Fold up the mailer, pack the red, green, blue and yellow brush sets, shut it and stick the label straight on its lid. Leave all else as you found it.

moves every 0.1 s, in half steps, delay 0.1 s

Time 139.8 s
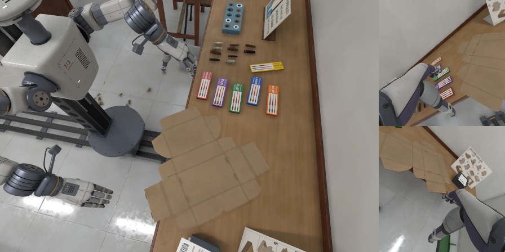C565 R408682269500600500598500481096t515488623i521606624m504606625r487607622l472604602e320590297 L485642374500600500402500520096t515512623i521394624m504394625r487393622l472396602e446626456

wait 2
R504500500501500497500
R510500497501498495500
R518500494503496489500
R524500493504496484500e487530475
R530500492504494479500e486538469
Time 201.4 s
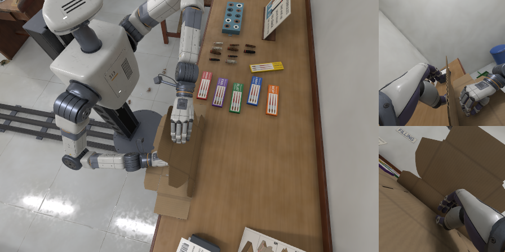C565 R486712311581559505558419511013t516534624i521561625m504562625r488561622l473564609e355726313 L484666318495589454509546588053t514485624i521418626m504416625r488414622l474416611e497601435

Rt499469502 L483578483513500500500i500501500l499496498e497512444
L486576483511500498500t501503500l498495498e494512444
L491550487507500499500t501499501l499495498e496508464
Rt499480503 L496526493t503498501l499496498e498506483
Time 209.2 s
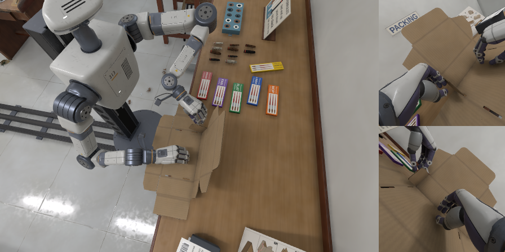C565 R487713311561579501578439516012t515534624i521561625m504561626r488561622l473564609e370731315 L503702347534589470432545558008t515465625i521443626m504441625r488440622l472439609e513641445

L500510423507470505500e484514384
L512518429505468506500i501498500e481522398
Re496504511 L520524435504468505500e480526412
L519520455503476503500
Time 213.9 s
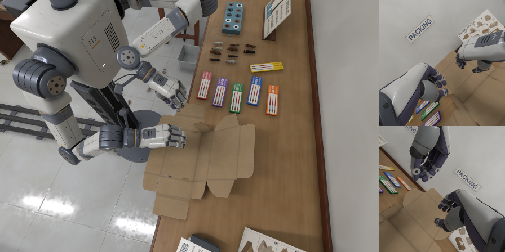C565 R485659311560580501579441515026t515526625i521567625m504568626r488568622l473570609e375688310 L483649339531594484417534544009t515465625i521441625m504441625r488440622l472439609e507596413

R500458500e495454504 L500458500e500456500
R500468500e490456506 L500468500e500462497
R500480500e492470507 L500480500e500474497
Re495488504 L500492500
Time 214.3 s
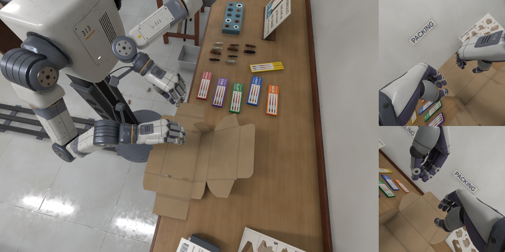C565 R485651311560580501579441515026t515526625i521567625m504568626r488568622l473570609e375679311 L483640339531594484417534544009t515465625i521441625m504441625r488440622l472439609e507588413

hold
hold
hold
hold
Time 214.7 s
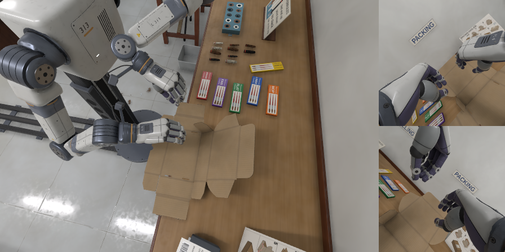C565 R485650311560580501579441515026t515526625i521567625m504568626r488568622l473570609e374677312 L483640339531594484417534544009t515465625i521441625m504441625r488440622l472439609e507586413

hold
B502500507
B506501523
R503500500 B510502541
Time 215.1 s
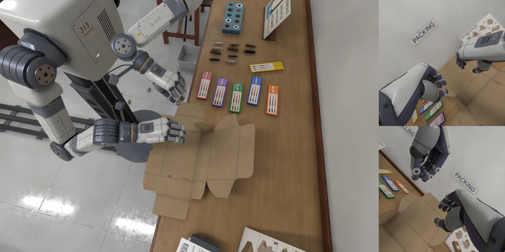C565 R486650312560580502579441517026t515526625i521567625m504568626r488568622l473570609e375677311 L484639340531594485416535543009t515465625i521441625m504441625r488440622l472439609e507586414

B513502551
B513501551
B510501540
B505501522
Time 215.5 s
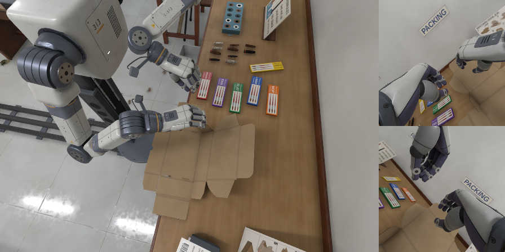C565 R503650326559580510576441528026t515526625i521567625m504568626r488568622l473570609e392677309 L498640353532594489411534530009t515465625i521441625m504441625r488440622l472439609e509586428

hold
hold
hold
hold
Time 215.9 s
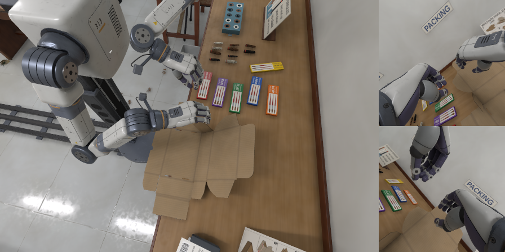C565 R505650328559580512575441529026t515526625i521567625m504568626r488568622l473570609e397677309 L498639355533594490411534528009t515465625i521441625m504441625r488440622l472439609e509586432

hold
hold
hold
R492522463500500504500t500501500i500499500m500499500r500499500l500499500 L489530486501516502500t500501500i500499500
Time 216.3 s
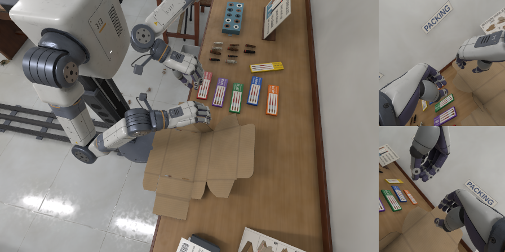C565 R505650328559580512575441529026t515526625i521567625m504568626r488568622l473570609e396677309 L499639355533594490410534528009t515465625i521441625m504441625r488440622l472439609e509586432

R488544428500498507500t500502499i500499500r500498500l500498500 L484562472501530502500t500502500m500499500r500499500l500499500
R485560404499498510500t500507498i500498499m500498499e443468447 L479582464502540503500e504536500
R485560400499498510500t500503500i500497500m500497500r500498500l500497500e450468455 L478582462501542502500t500502500i500498500m500498500r500498500l500498500e503532501
R484560402500498512500t500505499m500498499e459470459 L476582463502542503500e503534501
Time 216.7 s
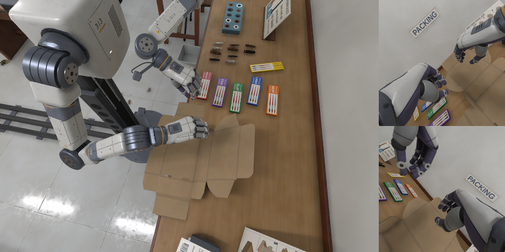C565 R503658315555583512578445530021t515530624i521566625m504566625r488566622l473568609e389674302 L496651349529594485417533545011t515466625i521441625m504440625r488440622l472438609e509591432

R484560405500498512500t500500501i500498501m500498500r500498500l500498500e467470464 L477582465502542503500t500502500m500498500l500498500e502538499
R484560405499498510500t500505499i500498499m500498499e475472466 L480582466502542503500m500499500e502538499
R484560402499498510500t500500501i500498500m500498501r500498500l500498500e483476471 L479582464501542502500i500499500m500499500r500499500
R484560405499498510500t500503499i500497499m500499500e493480472 L479582464501542502500m500499500l500499500e500564507
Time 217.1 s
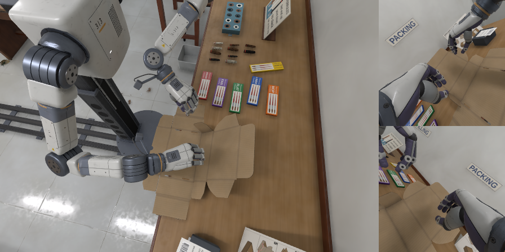C565 R499670296548587513581450532014t515533624i521563625m504563625r488564622l473566609e383668295 L491667342523595479432531567015t515468625i521439625m504438625r488438622l472436609e510597432

R484560402498498513500t500499500i500498500m500498500r500498500l500498500e501482474 L478582462502542503500t500501500i500498500m500498500r500498500l500499500e497586518
R484560405498498513500t500504499 L481580465502540503500m500499500l500499500e492600526
R485558404497498511500t500500501i500499501m500498500r500498500l500498500 L483580464502540503500t500502500m500499500l500499500e489580513
R484560405499498510500t500504499i500498500 L490576464501540502500e490548499
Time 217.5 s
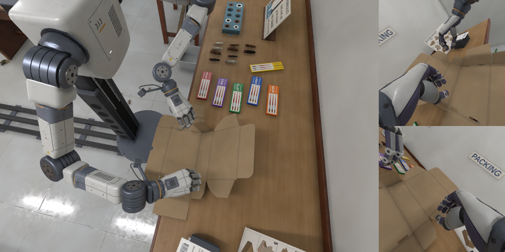C565 R496682278541590513584457533011t515535623i521561625m504561625r488562622l473564609e382664290 L486682335515596476453528584017t515469625i521437625m504437625r488436622l472435609e509611434

R485560404500496512500t500499500i500498500m500498500r500498500l500498500 L498570462501542502500e494518485
R490564404501494513500t500504499i500497499 L512562461501542502500
R499564412502490515500t500497501i500501500m500501500 L522558459504542502500
R518558436508484518500t500503500i500498500m500499500r500499500 L530558461504540502500
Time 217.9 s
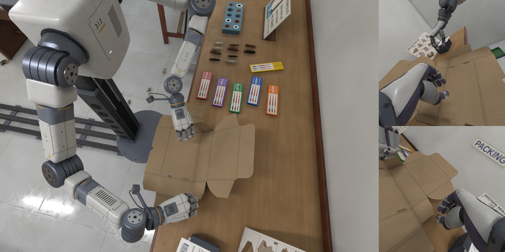C565 R493694260534593515586463536007t515537623i521558625m504559625r488560622l473562609e387662284 L486696328507596474477526594019t515470625i521437625m504436625r488436622l472434609e507618432

R537550464512478521500t501508498i500495499m500498499 L531560463504538502500e486508457
R548542488518474522500t501513496i500492498m500496499 L522566475503528501500e481538472
R552536502518472522500t500496501i500502500m500500501 L512570486500516500500e477560485
R551528507517472520500i500504501 L502560496e479560501
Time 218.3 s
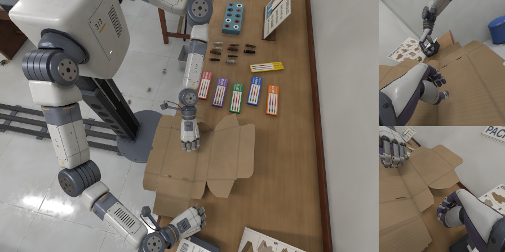C565 R500703254519594528584470546000t516544622i521554624m504557624r488559622l473561609e406657277 L491708322501597476499524597019t515470625i521437625m504436625r488436622l472434609e505619424

R547526509515476517500 L500542500e484546505
R537516508512482512500 L500522500e491528505
R521510504507490508500
hold
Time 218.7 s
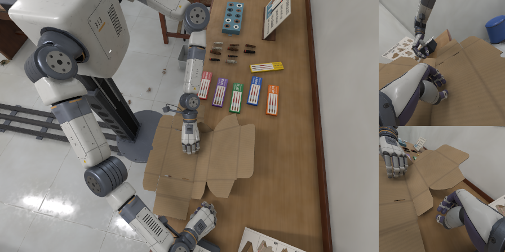C565 R507707256504592538579473556008t515535624i521558625m504559626r488559622l473561609e432649276 L491713322500597476500524597016t515467624i521437625m504436625r488436622l472434609e502627424

L501518497t500504501
Lt500505501
L499518498
Lt500506502
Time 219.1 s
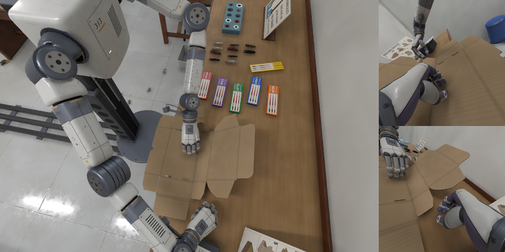C565 R507707256503592538579474556008t515535624i521558625m504559626r488559622l473561609e435647276 L491714322500597476500524597015t515466623i521437625m504436625r488436622l472434609e502627424

R502504496 Lt500508502
R503504494
Lt501509503
Lt501510503
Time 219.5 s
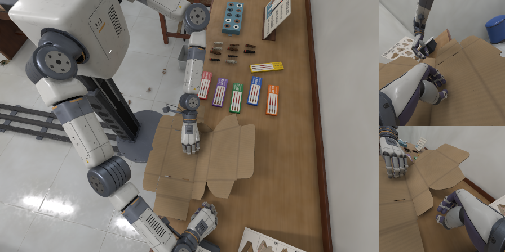C565 R507708256503592538579474556008t515535624i521558625m504559626r488559622l473561609e436647276 L491714321500597476500524597015t515467623i521437625m504436625r488436622l472434609e502627424

R503504498 Lt501510503
Lt501511503
R502504499 Lt501512503
R507514519506498506500
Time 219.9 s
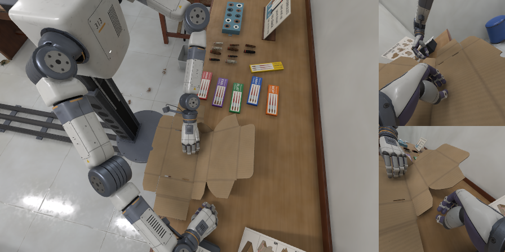C565 R507708256503592538579474556008t515535624i521558625m504559626r488559622l473561609e437646276 L491713321500597476500524597015t515467624i521437625m504436625r488436622l472434609e502627424

R511524547515496510500 Lt501513502
R500516551519498505500 Lt501513502
R477496537519506493500 Lt501514502
R456480519511514484500
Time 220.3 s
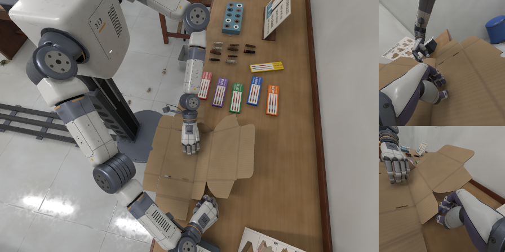C565 R508710264500589546579472554008t515535624i521558625m504559626r488559622l473561609e439648278 L491713321500597476500524597016t515467624i521437625m504436625r488436622l472434609e502627423

R446472518505520476500 Lt500515502
R448470526496522474500
R454472541490524476500 Lt500514502
R464476554486526480500 Lt501514502
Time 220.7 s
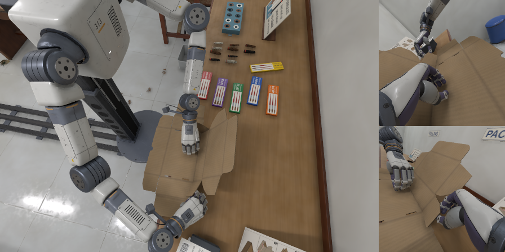C565 R499704268519587546580459544008t515535624i521558625m504559626r488559622l473561609e413660281 L491713321500597476500524597018t515469624i521437625m504436625r488436622l472434609e502627423

R469482562483528482500
R477486567481530488500i500502501
R491494571480532493500 Lt500515503
R505502571481534500500
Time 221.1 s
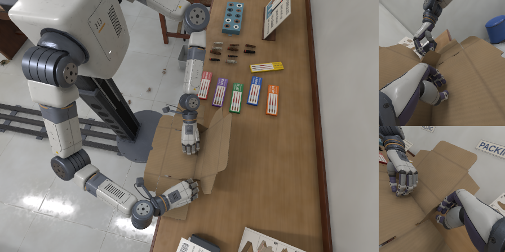C565 R493701279535589530583456534008t515535624i521558625m504559626r488559622l473561609e389667291 L491713321500597476500524597018t515469624i521437625m504436625r488436622l472434609e502627423

R516510567482534501500
R525518562484534500500
R534526554488536503500
R535526544492532502500
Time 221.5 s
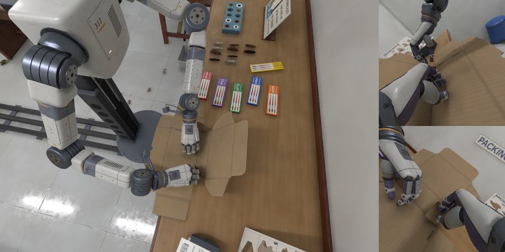C565 R496703291539591511589459518008t515535624i521558626m504559626r488559622l473561609e379671302 L491713321500597476500524597018t515470624i521437625m504436625r488436622l472434609e502627423

R526516524
R500502507498506501500 Lt500515502
R462480495499498503500
R431464494500496504500
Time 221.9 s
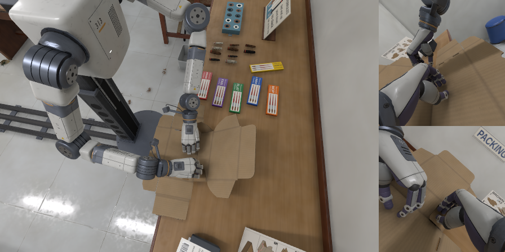C565 R499705296539592504591461509009t515535624i521559626m504559626r488559622l473561609e381676312 L491713321500597476500524597018t515470624i521437625m504436625r488436622l472434609e502627423

R418452495500494507500
R416452496500494507500
R419452497500494507500i500499499
R419464501501492502500t500497500i500502499m500503499r500503500l500502500e424454501
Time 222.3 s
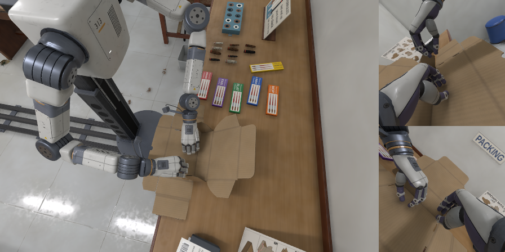C565 R483696295536593504592464513009t515535624i521559626m504559626r488559622l473561609e368670309 L491713321500597476500524597019t515470624i521437625m504436625r488436622l472434609e502627423

R424488510505488492500m500503500 Lt500514502
R430514518507484484500t500495500i500505500m500505500r500505500l500505500
R432528519507482480500
R432532519507482480500t500495500i500505500m500505500r500505500l500505500e448472549
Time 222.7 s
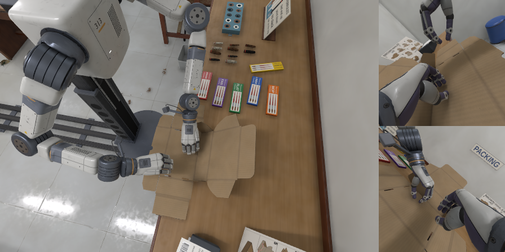C565 R468694298540591510589458519016t515531624i521562625m504563625r488563622l473565609e353660311 L491713321500597476500524597019t515470624i521437625m504436625r488436622l472434609e502627423

R433532521507482477500 Lt500513502
R434532522507482477500t500495500i500506500m500505500r500505500l500505500
R434530522507482477500t500496500
R434530522508480479500t500494500i500505500m500505500r500505500l500505500
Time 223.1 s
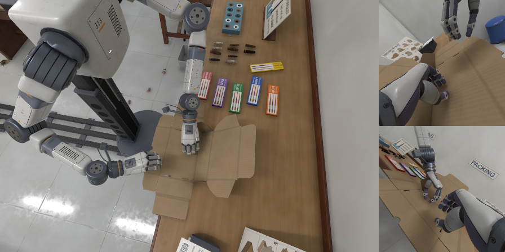C565 R455699303552583519579445527027t515526624i521568625m504568625r488569622l473571609e345657322 L491713321500597476500524597019t515470624i521437625m504436625r488436622l472434609e502627423

R433530521508480479500 Lt499512502
R445524516505484481500
R468514509503490489500r500501500
R490506503
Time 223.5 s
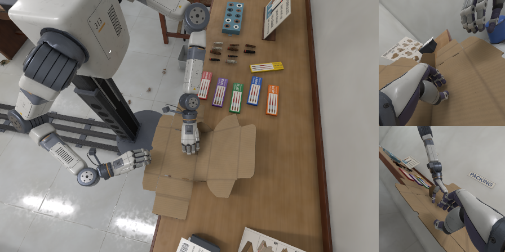C565 R443703307560574529567433533036t515521624i521572625m504572625r488573622l473574609e343657332 L491713321500597476500524597019t515470624i521437625m504436625r488436622l472434609e502627423

hold
hold
R500536500505496492500t500498500i500502500m500502500r500502500l500502500
R500566504508494486500t500497500i500504500m500504500r500504500l499504500e530528487 Lt500511502
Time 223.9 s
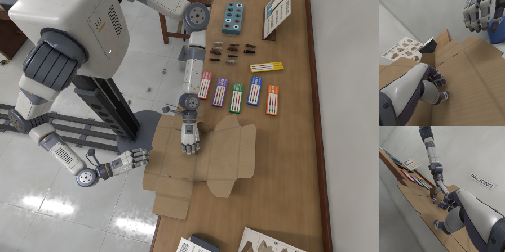C565 R443704308560574530566433533036t515521624i521572625m504572625r488573622l473575609e343657332 L491713321500597476500524597019t515470624i521437625m504436625r488436622l472434609e502627423

R513572511508494486500r500503500e531526475
R530552515506496490500t500497500i500503500r500502500l500503500e525518467
R546526519m500501500r500501500e523516480
R553504520t500497500i500502500m500502500r500503500l500503500
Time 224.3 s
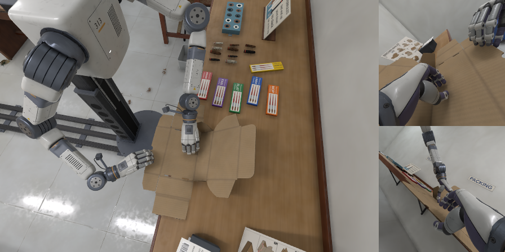C565 R446715310565567535558426532044t515518624i521576625m504576625r488576622l472579610e349662329 L491713321500597476500524597019t515470624i521437625m504436625r488436622l472434609e502627423

R545470513499504503500m500502500
R526446505499510505500t500496501i500504501m500504500r500504500l500504500
R522434498498516508500t500499500 Lt499511501
R531436498496522509500t499500500i500505500m500505500r500504500l500504500
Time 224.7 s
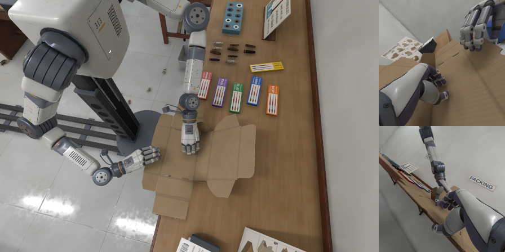C565 R452709313565568533561427530056t515509625i521580626m504579626r488580622l472583610e349662328 L491713321500597476500524597019t515470624i521437625m504436625r488436622l472434609e502627423

R539444495495526512500t500502500r500503500
R545452494495528512500t500501500i500504500m500505500r500505500l500504500e480482502 Lt499510502
R552464493496528514500t500503500i500503500e489486481
R557474490495526515500t500504500i500504500m500504500r500505500l500504499
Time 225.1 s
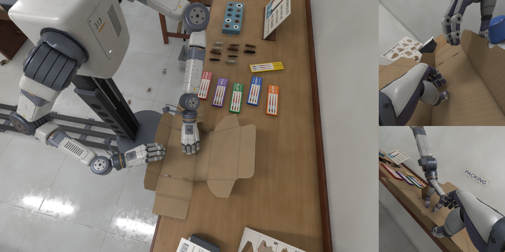C565 R460699312564574520571433521068t515502624i521584626m504585626r488585622l472588610e345658331 L491713321500597476500524597019t515470624i521437625m504436625r488436622l472434609e502627423

R558482489496524514500m500503500 Lt500510502
R561490489497522511500t500505501i500505500m500504500r500504500l500503499 Lt500509503
R558498489499520510500l500503499
R557504490498518508500t500504501i500504500m500504500r500504500l500504498
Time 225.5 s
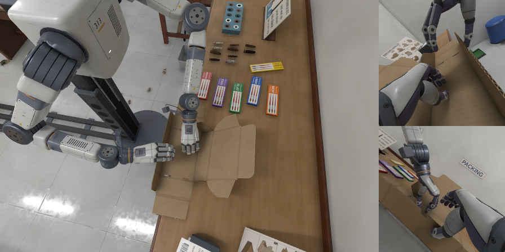C565 R470696310560580508579440511075t515500624i521589626m504589626r488590622l472591609e345656321 L491713321500597476500524597018t515470624i521437625m504436625r488436622l472434609e502627423

R554510489499516505500m500503500
R549514489499514505500t501506501
R534514491500508504500i500501500 Lt500509501
Rt501509501
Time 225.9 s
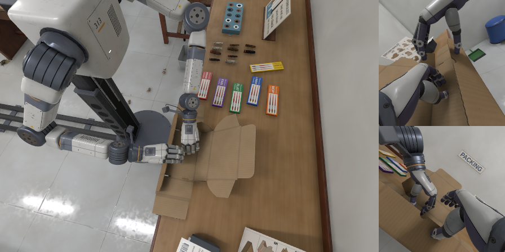C565 R478697308557582502582443503080t514497624i521592626m504592625r487593622l473591608e352663321 L491713321500597476500524597018t515469625i521437625m504436625r488436622l472434609e502627423

R507508496501500502500t501510501 Lt500510501
hold
Rt501510501
Rt501510501
